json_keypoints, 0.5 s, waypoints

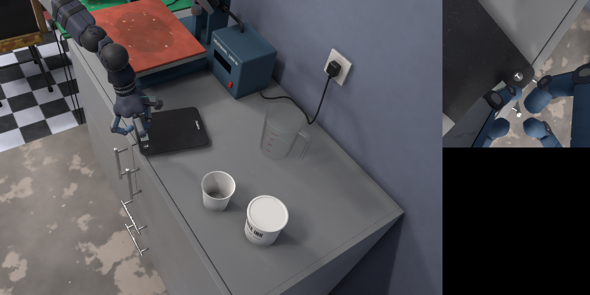R 367 144 63, 29 11 -95, -15 -98 -16, 8, tips 0 0 147, 23 0 108, 0 23 109, -23 0 108. Base. Camera 1090 -143 955, -49 41 -77, 53 84 10
{"arm": {"points": [332.7, 131.1, 177.7, 369.0, 157.8, 65.7, 364.9, 130.8, 61.3], "thumb": [0.0, -0.3, 146.5], "index": [22.9, 0.0, 108.2], "middle": [0.0, 23.4, 108.6], "ring": [-22.9, 0.1, 108.1]}, "base": [0.0, 0.0, 0.000]}

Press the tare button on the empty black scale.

{"arm": {"points": [348.8, 136.1, 156.1, 385.1, 162.8, 44.0, 381.0, 135.9, 39.6], "thumb": [0.0, 0.0, 146.3], "index": [22.1, 0.3, 109.0], "middle": [-0.1, 23.5, 108.8], "ring": [-22.9, -0.2, 108.5]}}
